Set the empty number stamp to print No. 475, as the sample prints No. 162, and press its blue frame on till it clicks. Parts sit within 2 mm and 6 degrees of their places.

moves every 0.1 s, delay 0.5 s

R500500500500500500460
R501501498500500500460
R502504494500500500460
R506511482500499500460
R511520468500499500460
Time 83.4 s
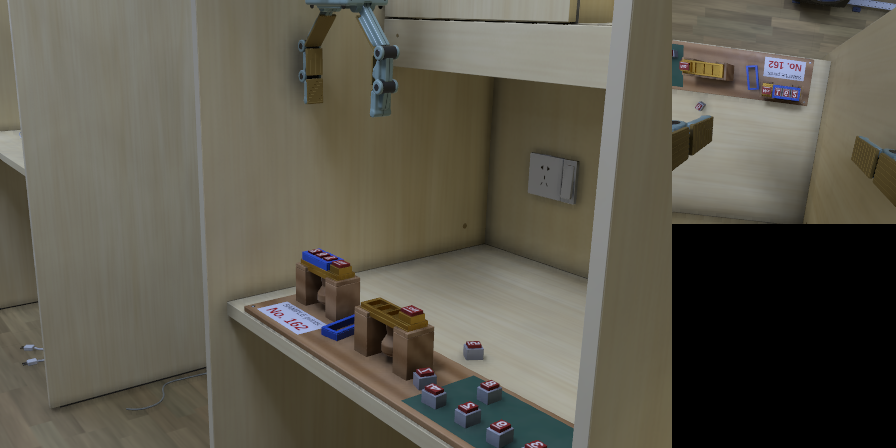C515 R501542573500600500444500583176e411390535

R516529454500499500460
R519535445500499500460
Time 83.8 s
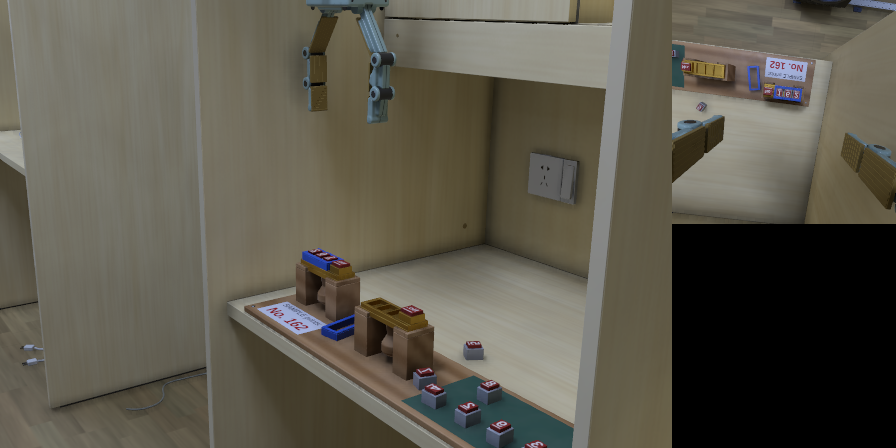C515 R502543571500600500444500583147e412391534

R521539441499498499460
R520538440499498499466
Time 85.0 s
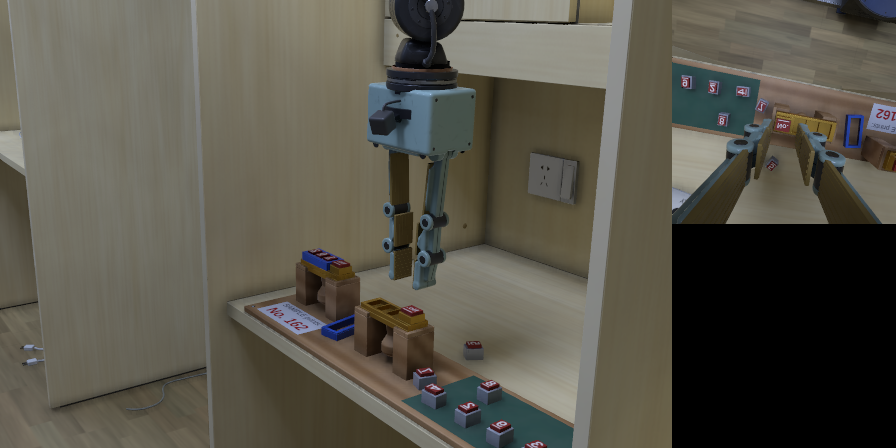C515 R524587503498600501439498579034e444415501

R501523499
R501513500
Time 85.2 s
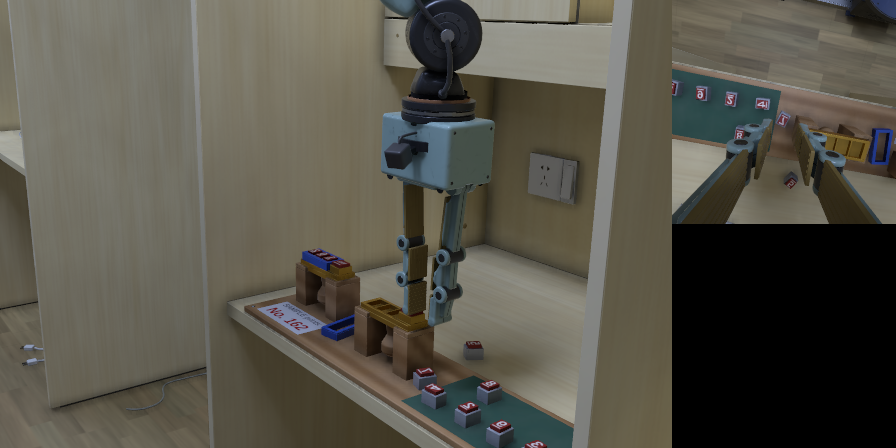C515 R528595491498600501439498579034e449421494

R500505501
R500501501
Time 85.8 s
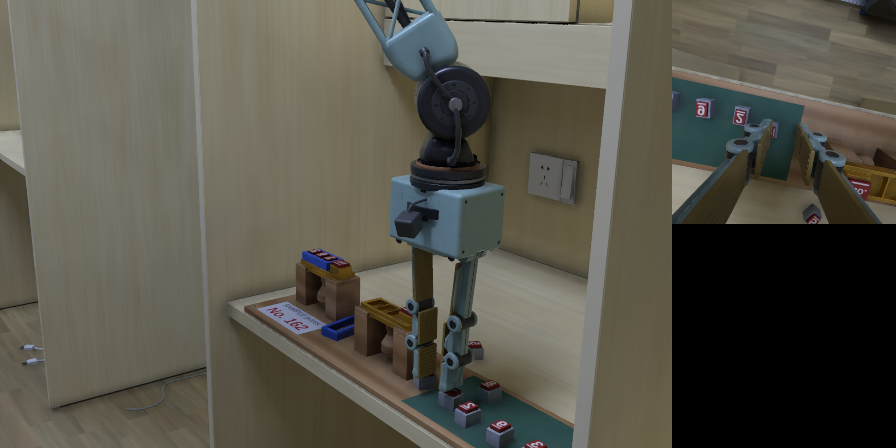C515 R530612485500600500438500578034e457434488

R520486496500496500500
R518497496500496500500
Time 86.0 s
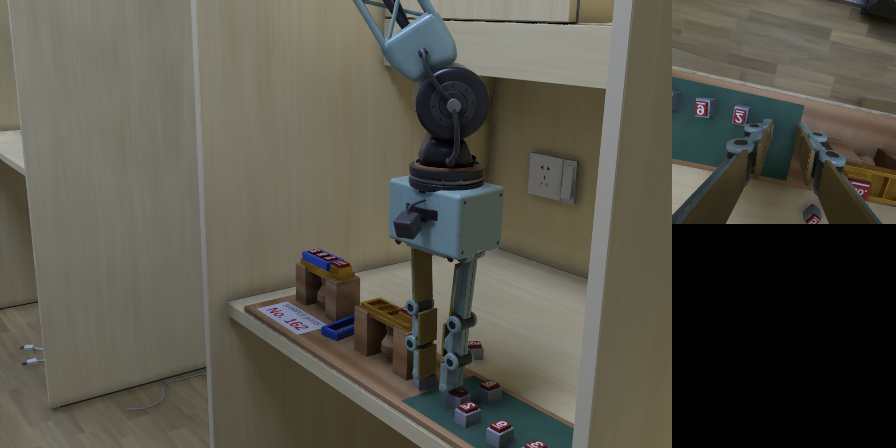C515 R530612485500600500438500578034e457434488

R512508497
R505511498
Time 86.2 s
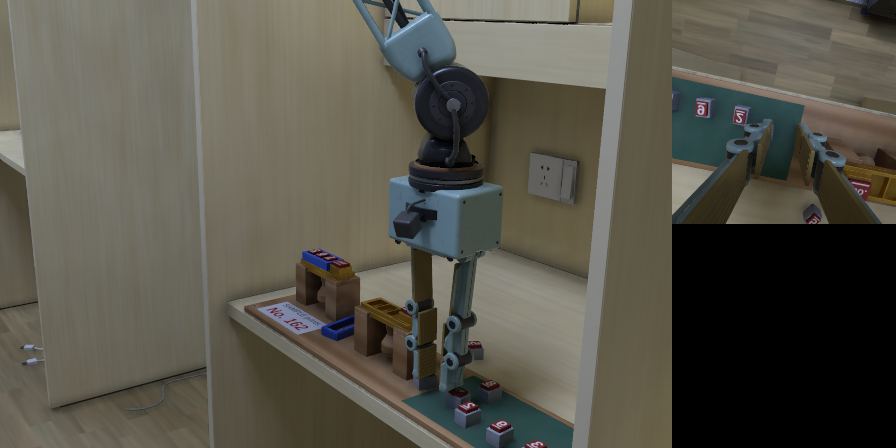C515 R531611485500600500437500577036e457434488

R500509500
hold
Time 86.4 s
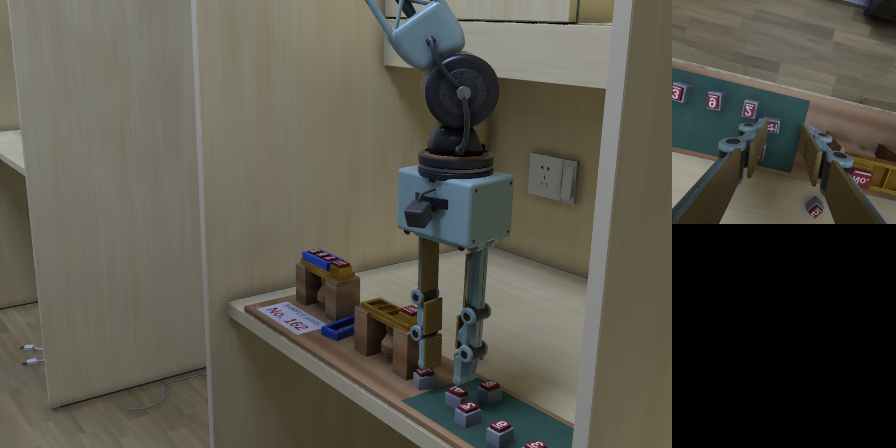C515 R534607484500600500435500576046e457433488

hold
hold
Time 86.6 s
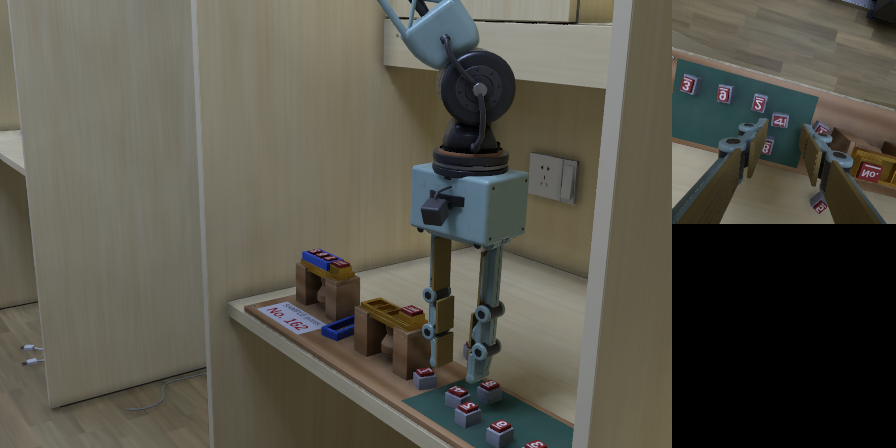C515 R537608483500600500433500574046e458435488

R500505498500501500500
R501510497500502500500
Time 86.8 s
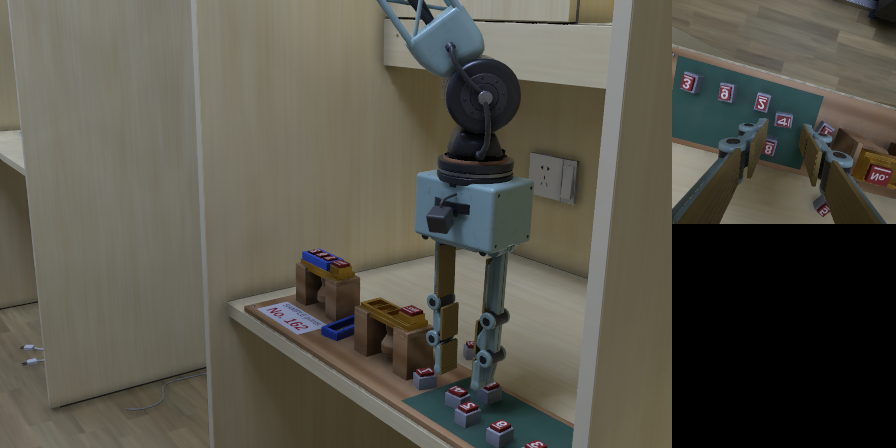C515 R538610483500600500433500574046e459438487

R501514497500502500500
R500512499
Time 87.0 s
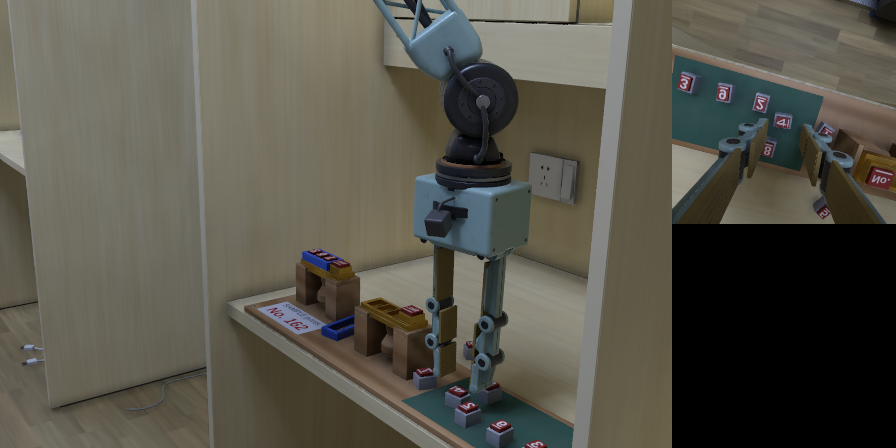C515 R538610483500600500433500574046e459438487

R500506500
R500502500500500500500
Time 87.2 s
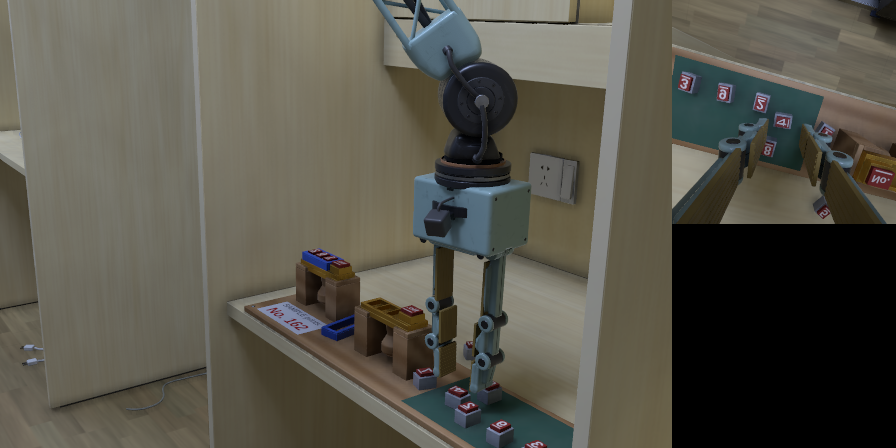C515 R538611483500600500434500575046e459438487

R500500500
R500501500500500500474
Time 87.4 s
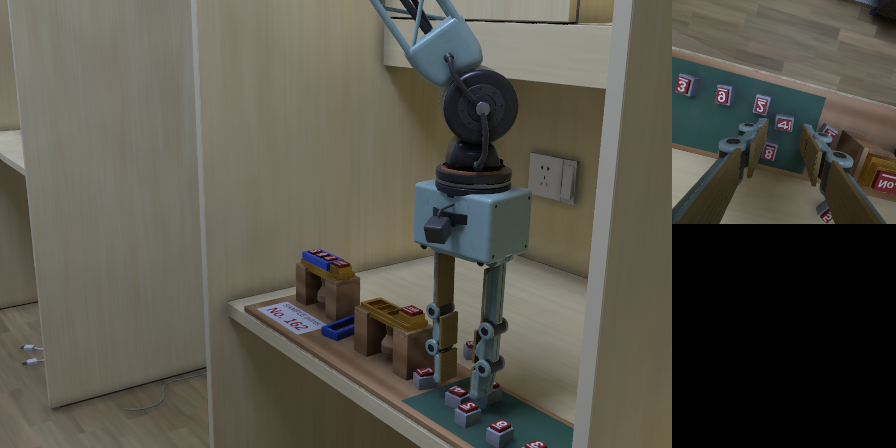C515 R538613482500600500434500576046e460439487

hold
hold
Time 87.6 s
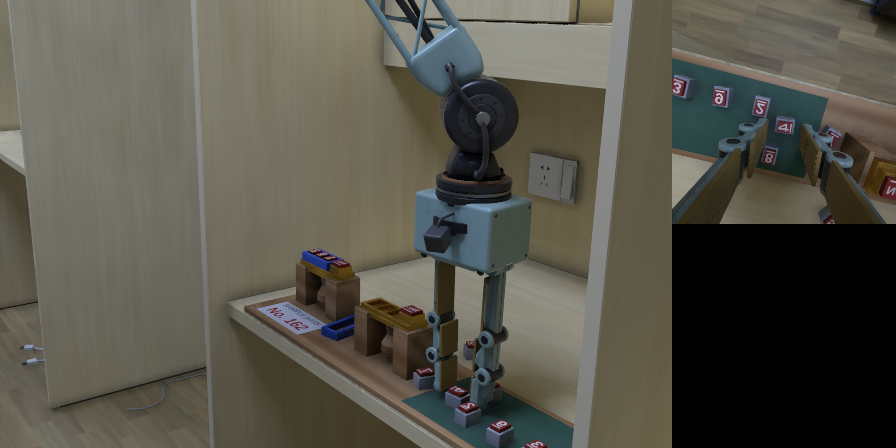C515 R538616482500600500435500576046e461441487

hold
hold
hold
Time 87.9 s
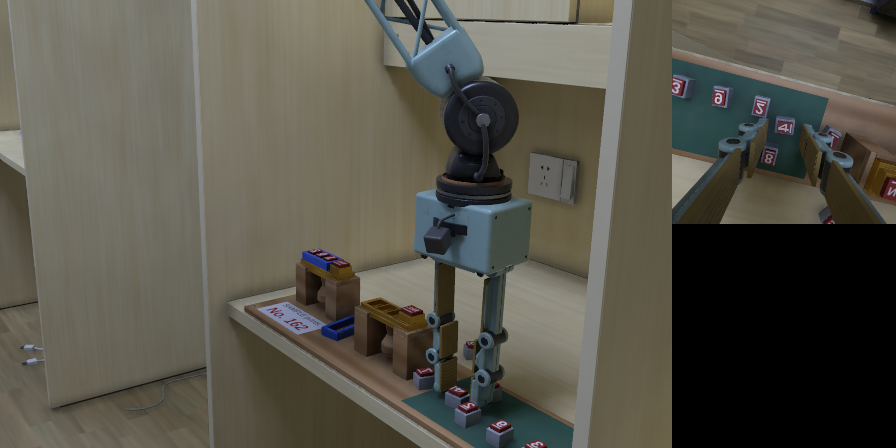C515 R538616482500600500435500576046e461442487

hold
R500500500500500500493
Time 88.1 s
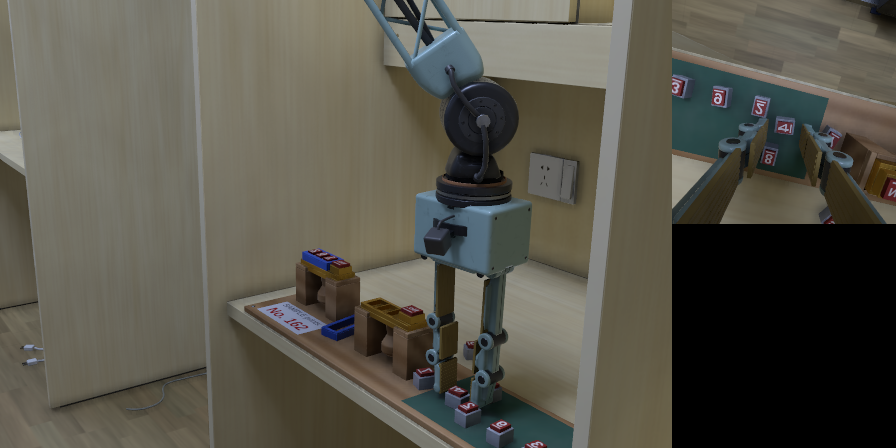C515 R538616482500600500435500576043e461442487

R500500500500500500504
hold
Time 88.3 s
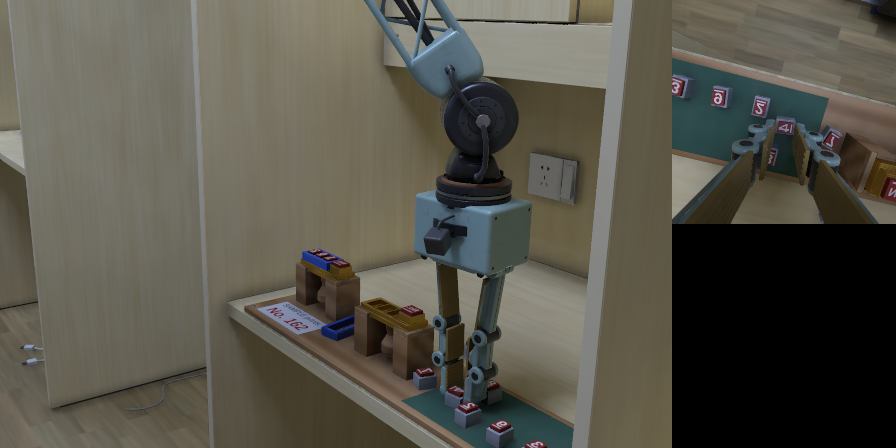C515 R538616482500600500435500576025e461442487

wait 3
R499493500
R498484502500497500500
R494467509500488500500
R489455518500477500500
R483448527500465501500
R479451532500458502500
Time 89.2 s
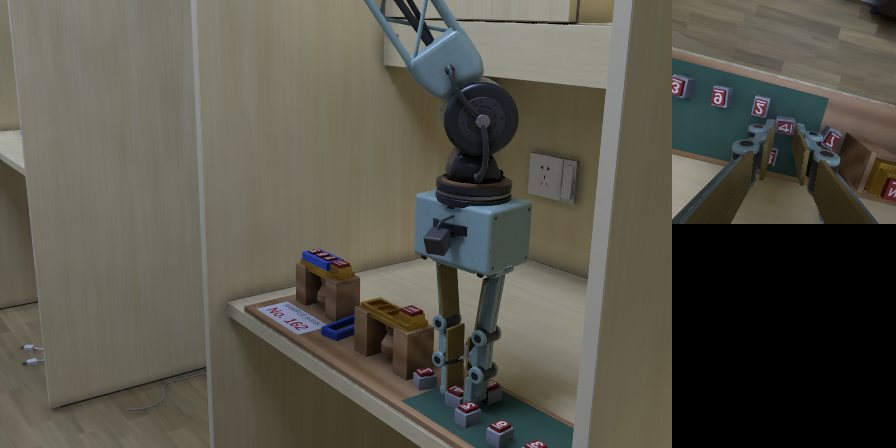C515 R538616482500600500435500576025e461442487

R477465534500455502500
R477478535500454502500
